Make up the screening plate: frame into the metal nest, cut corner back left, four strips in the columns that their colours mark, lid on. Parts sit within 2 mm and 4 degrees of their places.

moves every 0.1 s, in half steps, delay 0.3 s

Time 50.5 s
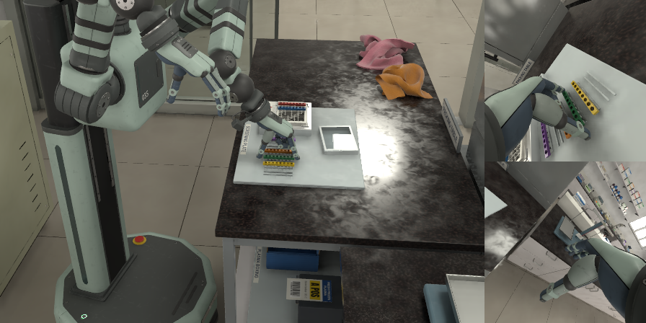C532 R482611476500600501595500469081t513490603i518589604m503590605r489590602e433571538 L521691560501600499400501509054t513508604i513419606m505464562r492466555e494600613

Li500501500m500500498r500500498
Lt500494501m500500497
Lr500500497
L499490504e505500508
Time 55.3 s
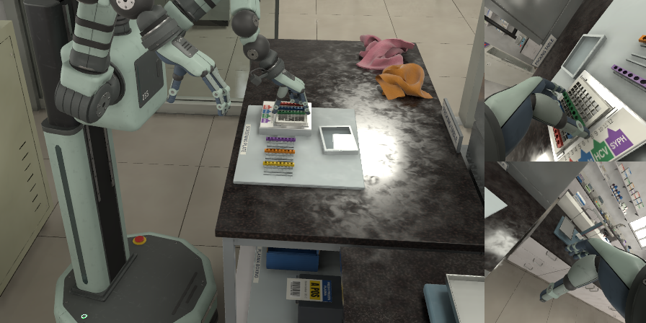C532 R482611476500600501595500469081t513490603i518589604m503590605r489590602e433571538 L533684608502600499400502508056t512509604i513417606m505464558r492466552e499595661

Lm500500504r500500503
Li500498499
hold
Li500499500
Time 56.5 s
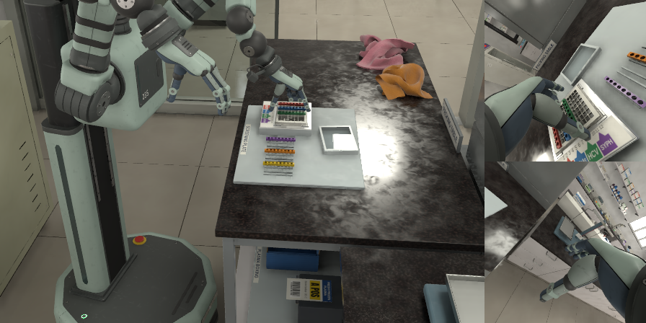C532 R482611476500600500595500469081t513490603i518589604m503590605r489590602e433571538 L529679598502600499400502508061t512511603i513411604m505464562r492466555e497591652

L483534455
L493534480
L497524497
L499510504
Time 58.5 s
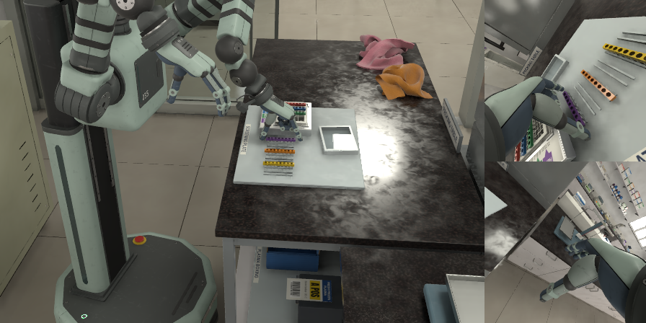C532 R482611476500600501595500469081t513490603i518589604m503590605r489590602e433571538 L524691583501600499400501509061t512511603i513411604m505464562r492466555e500597631

Lt500490501i500509501
Lt500493501
Lt500499501i500502501
Lt500496501i500505501m500500499r500500499
Lm500500498r500500498
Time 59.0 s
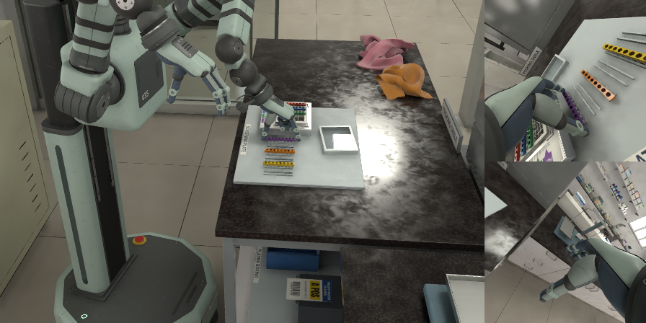C532 R482611476500600501595500469081t513490603i518589604m503590605r489590602e433571538 L524691583501600499400501509051t513504604i513417605m505464562r492466555e500597631

Li500505501m500500497
L497488501r500500498
L497468503m500500498r500500498
L504448517
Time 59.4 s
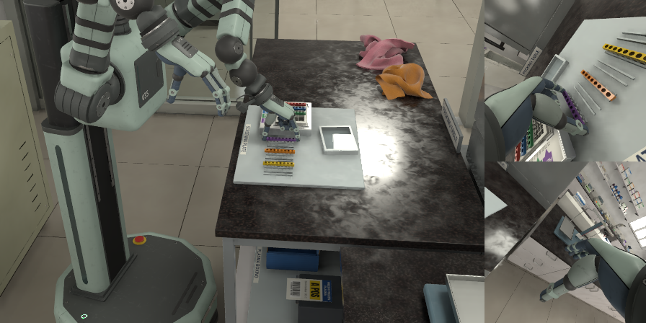C532 R482611476500600501595500469081t513490603i518589604m503590605r489590602e433571538 L524691583501600499400501509051t513505605i513418605m505464561r492466554e500597631

L515434538e490472571
L525446563499502502500
L532476583
L531504576
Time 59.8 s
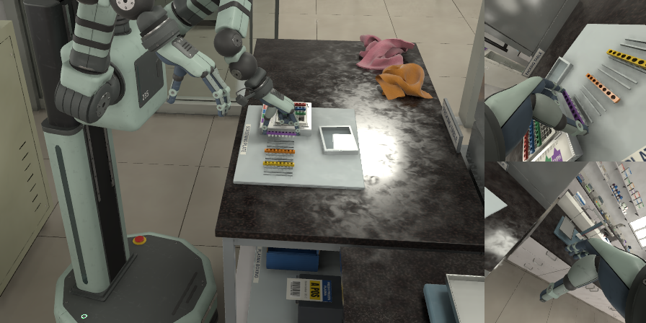C532 R482611475500600501595500469081t513490603i518589604m503590605r489590602e433571538 L525683585502600499400502509051t513504604i513418605m505464558r492466552e497592639

L520520548
L508520523
L500510506
L497502501
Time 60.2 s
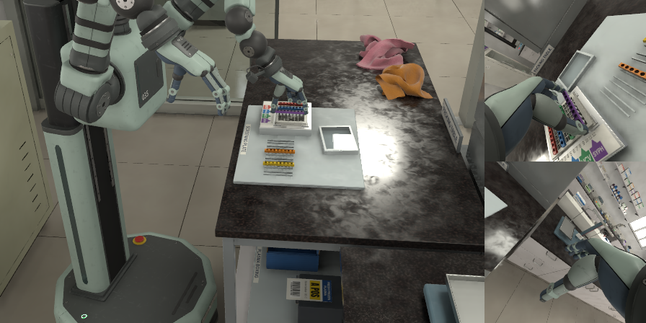C532 R482611476500600500595500469081t513490603i518589604m503590605r489590602e433571538 L531679600501600499400501510051t513504604i513418605m505464558r492466551e498593656

hold
hold
L497502501501498498500
L496506500500498496500
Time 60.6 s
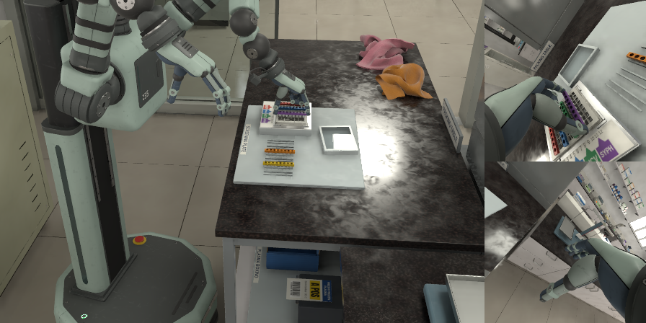C532 R482611476500600501595500469081t513490603i518589604m503590605r489590602e433571538 L532681601501600499401501510051t513504604i513418605m505464558r492466551e499594656

L496506499
L498504499
L497506501
L497506501
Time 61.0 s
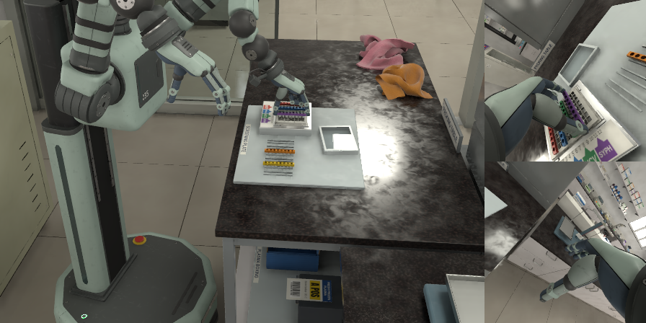C532 R482611476500600501595500469081t513490603i518589604m503590605r489590602e433571538 L532682601503600499400503509051t513504604i513418605m505464558r492466551e499594655

L499506502
L499504502
hold
hold
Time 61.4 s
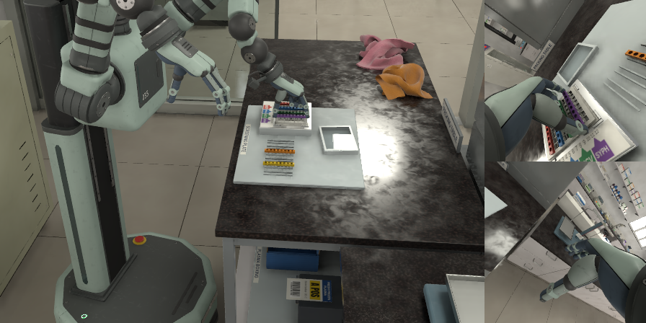C532 R482611476500600501595500469081t513490603i518589604m503590605r489590602e433571538 L532683601503600499400503509051t512504604i513418605m505464558r492466551e500594654

Lt500497501i500503501m500500499
Lt500499500i500501500m500500499
Lt500501500i500499500m500500501
Lm500500501
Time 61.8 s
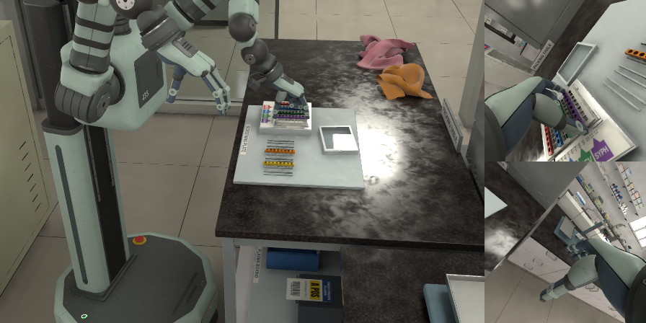C532 R482611476500600501595500469081t513490603i518589604m503590605r489590602e433571538 L532684601503600499400503509051t512505604i513418605m505464558r492466551e500595654

Lt500501500i500499500
Lt500501500i500499500
Lt500503499i500497499
Lt500504499i500495499m500500501r500500501
Lm500500502r500500503
Lm500500503
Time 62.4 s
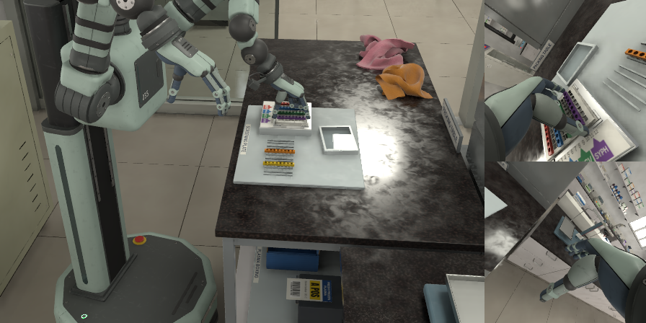C532 R482611476500600501595500469081t513490603i518589604m503590605r489590602e433571538 L532684601503600499400503509055t512507604i512415605m505464558r492466551e500595654

Lr500500503
Lm500500502
hold
hold
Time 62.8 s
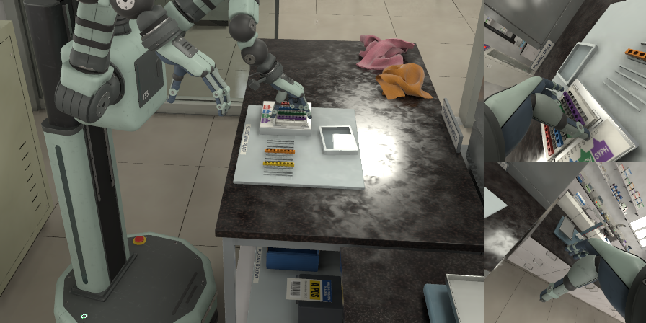C532 R482611476500600501595500469081t513490603i518589604m503590605r489590602e433571538 L532684601503600499400503509060t512510603i513411604m505464561r492466555e500595654

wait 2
L500496500
L505484498
L514470491
L540472475500496500500
L567480459500492500500
L583490451500490500500
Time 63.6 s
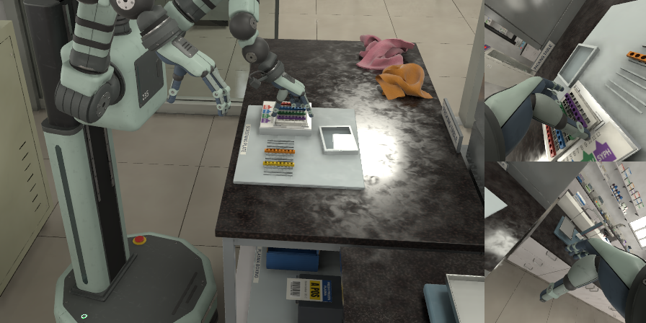C532 R482611476500600501595500469081t513490603i518589604m503590605r489590602e433571538 L533681600503600499400503509060t512510603i513411604m505464562r492466555e499593654

L587498448499490497500e523530440
L583506451499492497500e524538438
L573514455499492497500e521540440
L547524473
